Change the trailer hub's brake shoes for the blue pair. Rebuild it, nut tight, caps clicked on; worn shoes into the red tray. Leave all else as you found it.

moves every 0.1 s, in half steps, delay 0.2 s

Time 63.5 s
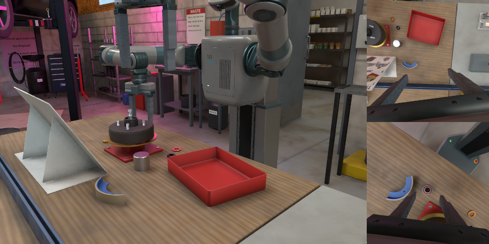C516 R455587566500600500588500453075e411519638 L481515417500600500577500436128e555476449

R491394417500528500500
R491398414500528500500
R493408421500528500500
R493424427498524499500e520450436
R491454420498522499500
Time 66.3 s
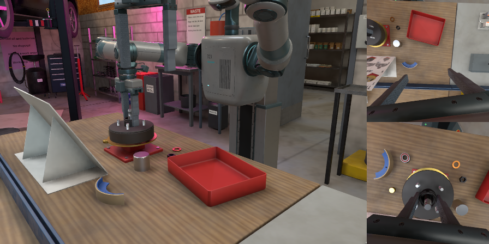C516 R451579525500600500564500423054e416510603 L481516416500600500577500436128e556476449

R502466501
R503460503499500502500
R503460503
R503442503
R500434503
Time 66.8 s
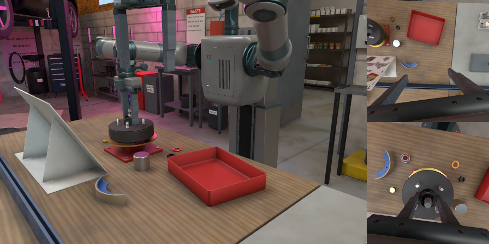C516 R451577525501600500564500423054e416509603 L481516416500600500577500436128e556476449

R500420503
R502416504
R503406503
R503396503
R502396501e513450500
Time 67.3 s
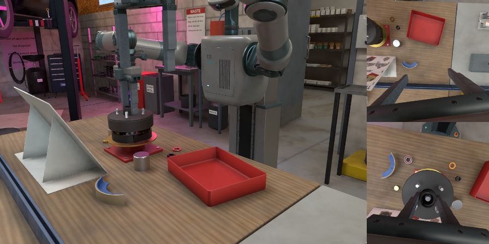C516 R451567525500600500564500423054e417502604 L481516416500600500577500436128e556476449

R502404504e513454500
R496418507e509462505
R489432517e504470514
R471442528e497480532
R455452545e490488549
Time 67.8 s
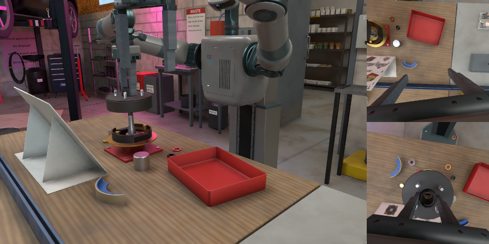C516 R451549525500600500564500423054e420493604 L481516416500600500577500436128e556476449

R441462558e486496561
R435472566e484502570
R434484567e482512571
R431496567e484518573
R431508567e484524573
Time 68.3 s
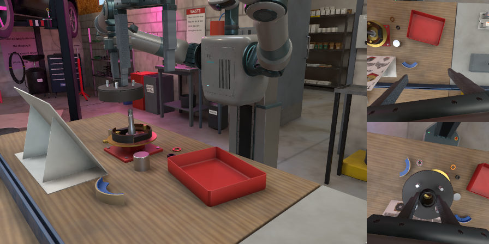C516 R441542534500600500564499423054e417491615 L481516416500600500577500436128e556475449

R434518564e486528567
R438528563e488532565
R439538561e489538564
R438544563e490542565
R435546563e493542565
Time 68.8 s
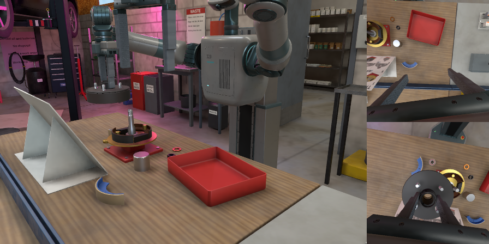C516 R425547548500600499564499423054e414497631 L481516416500600500577500436128e556476449

R434546564e496540561
R434546564e499538561
R434546564e501536558
R435548563e503530552
R435548563e505530551
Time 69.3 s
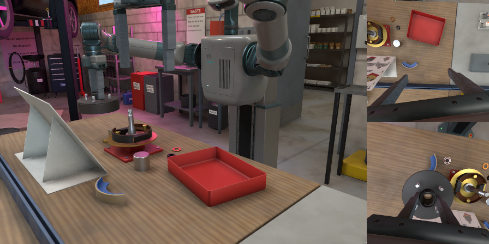C516 R410561561500600499564499423054e412507646 L481516417500600500577500436128e556475449

R435546563e506528546
R438544563e507528545
R441540558e506528536
R452534549e505520528
R461526538e503516515
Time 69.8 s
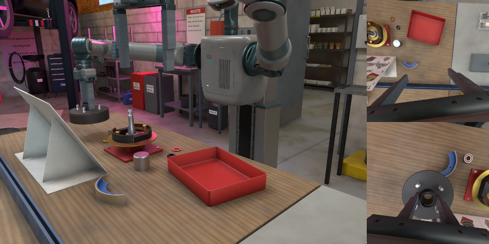C516 R395575575500600499564499423054e413514658 L480516417500600500577500436128e556476449

R477526525e501516506
R490528512e500518503
R499528504e498518496
R504522501e498514493
R506514499e498510493
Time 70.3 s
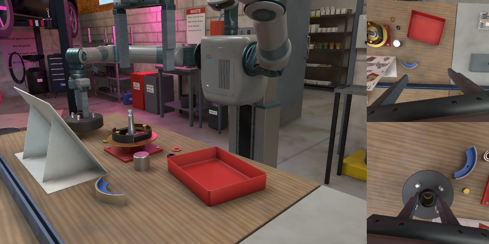C516 R386586583500600500564500423054e414519664 L480515417500600500577500436128e556476449

R506508499e498506493
R504506498e498506490
R504506498e496504489
R504502501e498504490
Re498502493
